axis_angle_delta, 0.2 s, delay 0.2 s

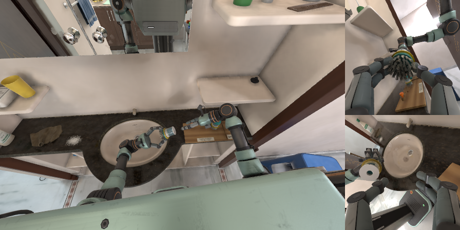R 456 -138 1003, 13 76 -63, 57 -58 -58, 60, tips 0 -39 145, 12 38 146, -12 38 147. L 420 0 1009, 3 -92 39, -86 -22 -46, 39, tips 0 28 145, 12 -28 146, -12 -27 146. Base. Camera 125 -11 1604, 57 -8 -82, -14 -99 0

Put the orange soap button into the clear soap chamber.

right position: 1.5 -2.0 -2.1; rotation: -0.35 -0.74 0.57 41.2; gripper: 6.0; thumb: 0.0 0.0 0.0; index: 0.0 0.0 0.0; middle: 0.0 0.0 0.0
left position: 0.0 0.0 0.1; rotation: -0.01 0.93 -0.38 49.7; gripper: 2.4; thumb: 0.0 -2.3 -0.8; index: 0.0 1.9 -0.6; middle: 0.0 1.8 -0.5
base: 0.0 0.0 0.0
